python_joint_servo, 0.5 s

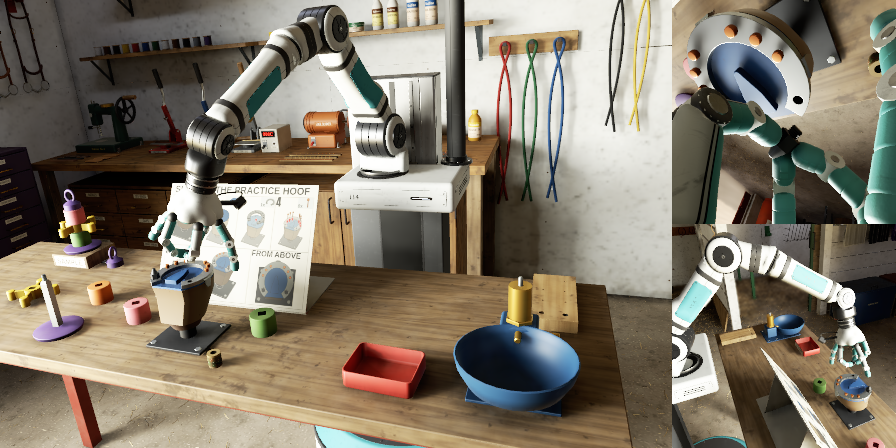R joints 15 31 89 -24 51 -9, 652 -239 203, 9 -35 -93, 99 15 4, 12, tips 0 -17 132, 93 -30 143, 8 12 132, -7 9 133, -93 -30 143. Torso joints 681. Base. Camera 1463 436 596, -87 -37 -33, -36 93 -9
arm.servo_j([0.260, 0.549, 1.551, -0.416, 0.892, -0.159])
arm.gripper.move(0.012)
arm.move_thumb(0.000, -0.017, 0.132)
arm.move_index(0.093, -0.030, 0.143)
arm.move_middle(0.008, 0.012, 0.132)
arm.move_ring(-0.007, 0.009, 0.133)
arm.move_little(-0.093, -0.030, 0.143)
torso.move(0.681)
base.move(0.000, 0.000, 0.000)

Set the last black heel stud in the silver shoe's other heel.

arm.servo_j([0.110, 0.546, 1.717, -0.993, 0.859, 0.398])
arm.gripper.move(0.000)
arm.move_thumb(0.000, -0.013, 0.130)
arm.move_middle(0.008, 0.009, 0.130)
arm.move_ring(-0.006, 0.007, 0.132)
arm.move_little(-0.094, -0.030, 0.143)
